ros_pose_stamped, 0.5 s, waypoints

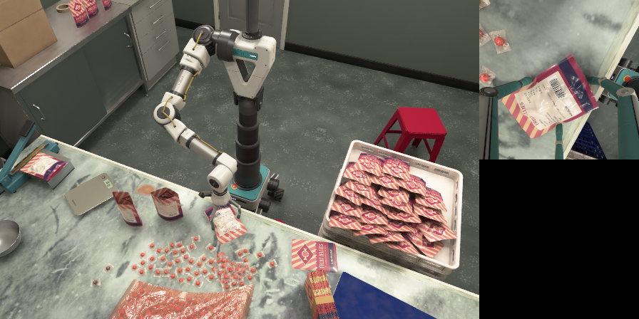R 527 78 13, 1 0 -100, -99 16 -1, 131, tips 0 -71 200, 62 36 200, -63 37 200. Base. Camera 1250 469 1349, -61 -25 -75, -38 92 0
pose: {position: {x: 0.5268, y: 0.0785, z: 0.0135}, orientation: {x: -0.650, y: 0.760, z: -0.002, w: 0.002}}
gripper: {position: 0.1307}
thumb: {thumb_x: 0.0000, thumb_y: -0.0711, thumb_z: 0.1997}
index: {index_x: 0.0617, index_y: 0.0356, index_z: 0.1998}
middle: {middle_x: -0.0630, middle_y: 0.0366, middle_z: 0.1996}
base: {forward: 0.0000, left: 0.0000, turn_left: 0.000}

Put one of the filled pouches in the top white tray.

pose: {position: {x: 0.5267, y: 0.0785, z: 0.0135}, orientation: {x: -0.649, y: 0.761, z: -0.003, w: 0.002}}
gripper: {position: 0.0903}
thumb: {thumb_x: 0.0000, thumb_y: -0.0489, thumb_z: 0.1996}
index: {index_x: 0.0437, index_y: 0.0249, index_z: 0.1997}
middle: {middle_x: -0.0454, middle_y: 0.0262, middle_z: 0.1994}
